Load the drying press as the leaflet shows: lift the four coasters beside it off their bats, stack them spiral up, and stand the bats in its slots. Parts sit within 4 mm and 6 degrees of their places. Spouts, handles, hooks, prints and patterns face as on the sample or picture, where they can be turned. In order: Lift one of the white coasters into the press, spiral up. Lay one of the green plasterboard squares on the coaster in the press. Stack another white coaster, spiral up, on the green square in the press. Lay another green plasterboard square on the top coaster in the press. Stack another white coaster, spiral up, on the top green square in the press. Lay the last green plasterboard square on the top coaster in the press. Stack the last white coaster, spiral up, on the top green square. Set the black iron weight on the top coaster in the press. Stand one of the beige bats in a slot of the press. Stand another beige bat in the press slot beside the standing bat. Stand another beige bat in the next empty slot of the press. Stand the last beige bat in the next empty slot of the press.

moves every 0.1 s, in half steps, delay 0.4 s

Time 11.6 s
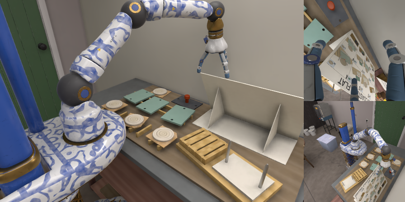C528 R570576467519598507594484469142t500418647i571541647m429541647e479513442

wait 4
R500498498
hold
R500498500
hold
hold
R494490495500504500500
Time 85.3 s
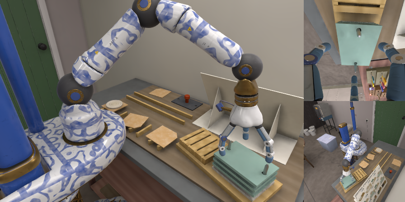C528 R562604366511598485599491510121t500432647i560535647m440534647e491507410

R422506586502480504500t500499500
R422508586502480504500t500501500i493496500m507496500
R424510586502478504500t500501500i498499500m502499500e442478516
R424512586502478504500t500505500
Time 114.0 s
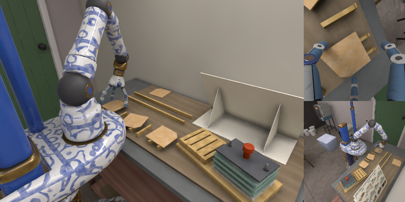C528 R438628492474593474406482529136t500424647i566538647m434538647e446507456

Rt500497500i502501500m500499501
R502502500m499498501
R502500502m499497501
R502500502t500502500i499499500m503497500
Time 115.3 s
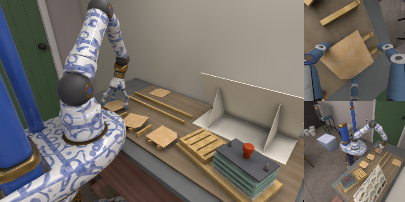C528 R438631492475593474406482529123t500429646i559534647m440535646e446509458

R491446491
R493454491
R495470493
R496486498
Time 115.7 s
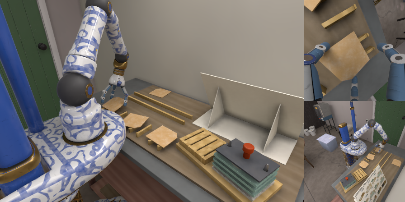C528 R438625492475593474406482529123t500429646i559534647m440535646e446506455

R498494500
R500498500
hold
Rt500503501i498499500m503496501
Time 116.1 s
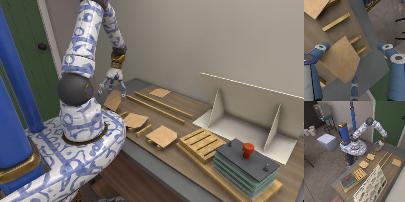C528 R436616490475593474406482529123t500429646i559534647m440535646e444500449

R496498496505500494500t500507501i493496501m508493502
R489496489513500487500t500508501i492496501m509492502
R480496478525500475500t500509501i492496501m510492502
R473496473534500465500m509491501
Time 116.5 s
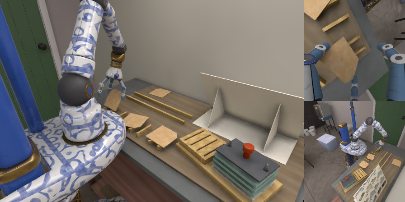C528 R436615490474593474406482529123t500429646i559534647m440535646e444500449

R475494473534500465500
R480492480529500473500m508489501
R489482489516502486500
R495472493505504494500
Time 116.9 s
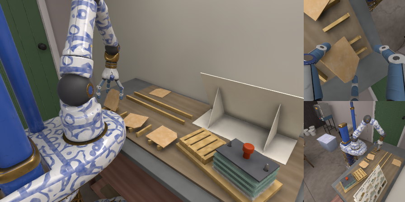C528 R434615487487598486404491527115t500430647i551529648m442536647e439495443

R507476495500504498500
R521484492500504500500
R542488486498508500500
R563488479496514498500
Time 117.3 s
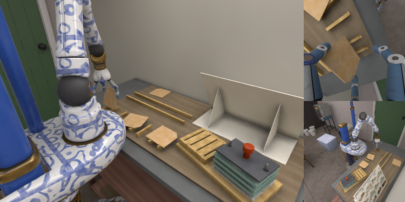C528 R430612484502600503404501527114t500430647i549529648m442536647e430488431

R580486470496520498500m506489501
R588486463496526496500
R593486456496532496500
R593486454496534496500
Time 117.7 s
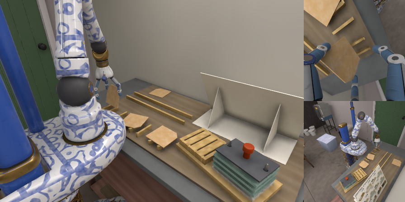C528 R436609482503600503405502532114t500430647i549529648m442536647e431486427

R596486450497538494500
R596486446495542491500
R597486444495544491500
R597488442495544489500
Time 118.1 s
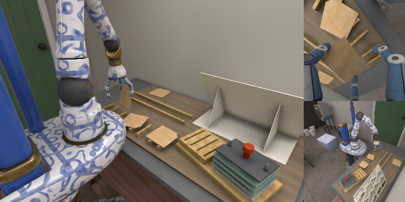C528 R455606474505600500414504550114t500430647i549529648m441535646e435484422

R595488440497546490500e509500495
R593488438497548490500
R593488436497550488500
R594490434498550486500
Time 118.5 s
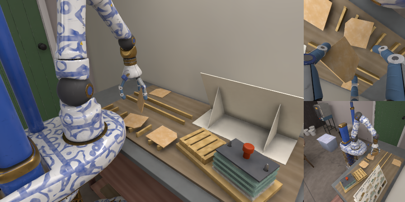C528 R475603462508600495433509574114t500430647i549529648m441535646e439483417

R592492433498548486500
R590492433498548486500
R590492431500546486500
R588494429500544486500
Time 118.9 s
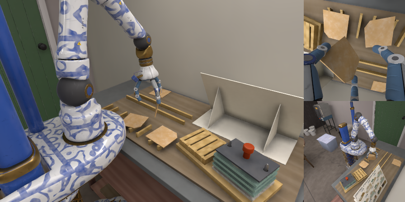C528 R492601450512599491459514590114t500430647i549529648m441535646e441483416

R586496427500544484500
R584496427500542484500
R581498424501538486500
R577500424501536486500
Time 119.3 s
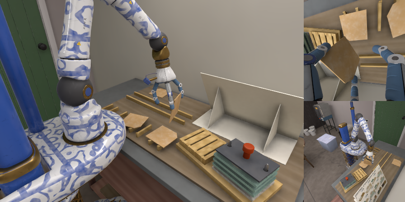C528 R514599434517597485498516599114t500430647i549529648m441535646e446484418

R571504423501532486500e543520515
R564506424501528488500e543520511
R552510425501524490500
R539512434501518492500
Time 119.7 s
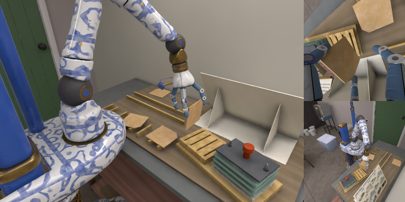C528 R531598417521596480528514595114t500430647i549529648m441535646e454487421

R523512452501512494500
R513512473500506496500
R505512488
R502514496
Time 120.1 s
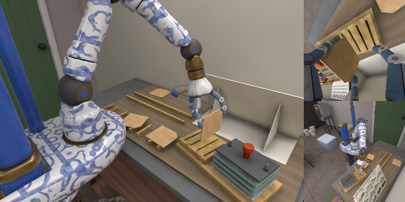C528 R543600401523594476547510588114t500430647i549529648m441535646e464491422

R500516498
R498518500
R498516500
R500514500
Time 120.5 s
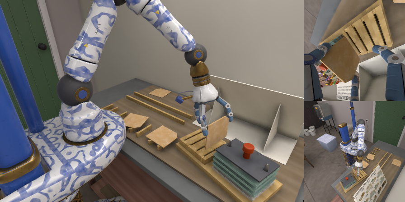C528 R546603396524594476551509586114t500430647i549529648m441535646e468493421

hold
hold
R500500500
hold
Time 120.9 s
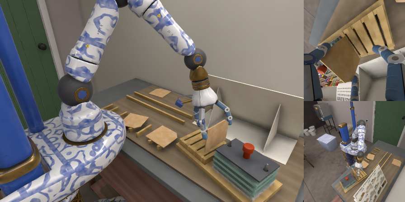C528 R546606396524594476551509586114t500430647i549529648m441535646e470494422

hold
R500504500500502498500
R500510500
R500514500
R498516500
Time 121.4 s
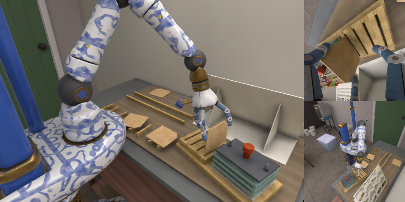C528 R546607396524594476551509586114t500430647i549529648m441535646e471495422

R496512500500500502500
R494508499498500504500
R498506502495500508500
R504508504493500509500
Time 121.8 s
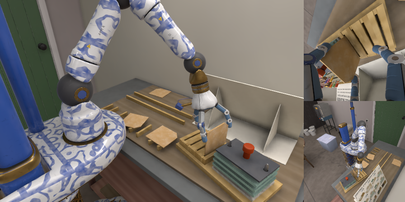C528 R546609396525594476551509585114t500430647i549529648m441535646e472495422

R506512505495500508500
R504518504498500504500
R502520504
R502520504500500502500t501506501m506493502
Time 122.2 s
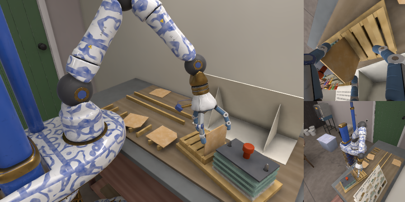C528 R545611396521594473551512585114t500430647i549529648m441535646e473497424

R500512504t500502501m502497501
R498504504t500499500i501500500m499500500
R498500504t500499500i501501500m499500500
R498500504t500498500i502501500m498501500
